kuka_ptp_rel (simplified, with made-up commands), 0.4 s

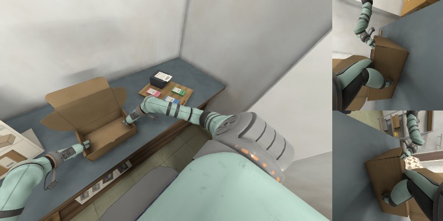R joints 23 40 -28 102 83 -57 -59, 481 -149 28, 53 10 -84, -3 99 10, 8, tips 10 30 102, 18 50 103, 4 50 103. L joints 28 37 -34 99 81 -52 -57, 487 97 28, 52 -16 -84, 5 99 -15, 7, tips 10 -38 104, 17 -56 105, 4 -59 104. Torso joints 270. Base. Camera 96 -53 592, 43 -45 -78, -66 -75 6

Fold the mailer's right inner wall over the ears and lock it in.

R: PTP_REL {A1 0.94, A2 -0.90, A3 -1.76, A4 3.22, A5 -13.42, A6 -4.74, A7 14.29}
R: GRIP(0.0)
R: SET_thumb({thumb_x -0.2, thumb_y 2.8, thumb_z -2.0})
R: SET_index({index_x 0.2, index_y -2.1, index_z -1.2})
R: SET_middle({middle_x 0.0, middle_y -0.9, middle_z -0.3})
L: PTP_REL {A1 0.01, A2 0.03, A3 0.02, A4 0.06, A5 0.00, A6 -0.03, A7 0.06}
L: GRIP(0.1)
